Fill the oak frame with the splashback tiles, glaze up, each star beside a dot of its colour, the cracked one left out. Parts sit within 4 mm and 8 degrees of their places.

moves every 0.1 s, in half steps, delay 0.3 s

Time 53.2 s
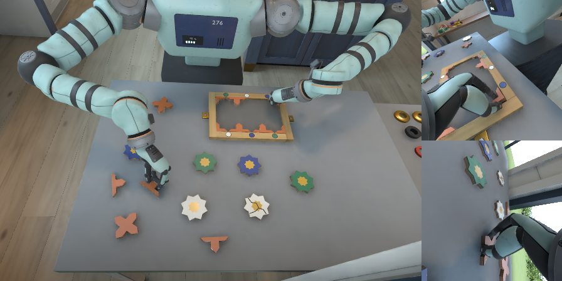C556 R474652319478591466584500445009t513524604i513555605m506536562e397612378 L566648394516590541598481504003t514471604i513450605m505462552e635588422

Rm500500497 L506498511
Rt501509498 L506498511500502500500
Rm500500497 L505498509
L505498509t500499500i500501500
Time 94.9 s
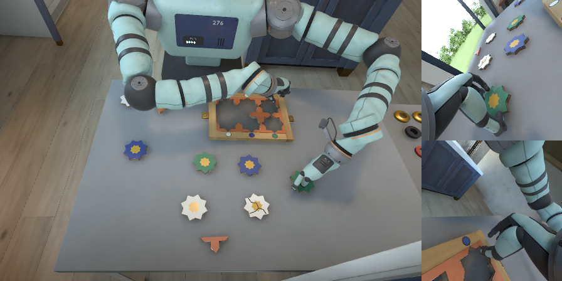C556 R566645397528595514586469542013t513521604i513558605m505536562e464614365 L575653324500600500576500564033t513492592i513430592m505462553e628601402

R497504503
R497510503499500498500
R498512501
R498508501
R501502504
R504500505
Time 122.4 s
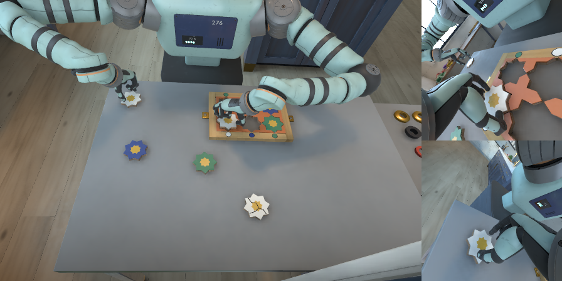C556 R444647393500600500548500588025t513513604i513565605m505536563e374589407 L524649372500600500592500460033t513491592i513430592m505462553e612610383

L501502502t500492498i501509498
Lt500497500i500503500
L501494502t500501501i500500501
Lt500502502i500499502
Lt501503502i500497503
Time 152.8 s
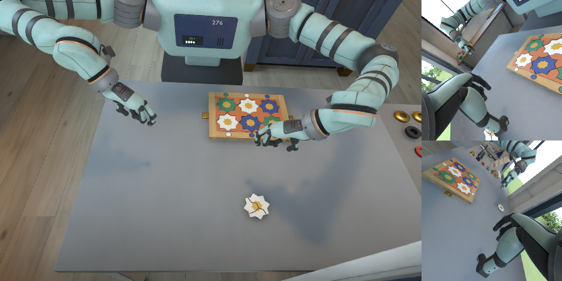C556 R462624349500600499592500460038t513505596i513574597m506536562e380580399 L548624333500600500599500485043t513499599i513423600m505464562e614595384

hold
hold
hold
hold
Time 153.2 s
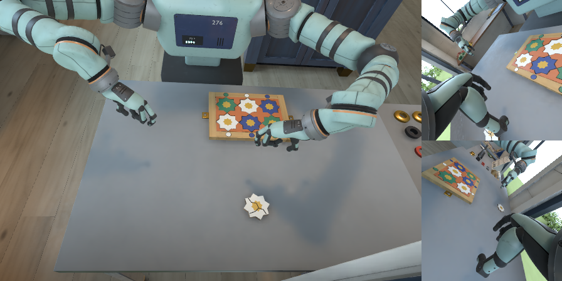C556 R462624349500600499592500460038t513505596i513574597m506536562e380580399 L548624333500600500599500485043t513499599i513423600m505463562e614595384

done
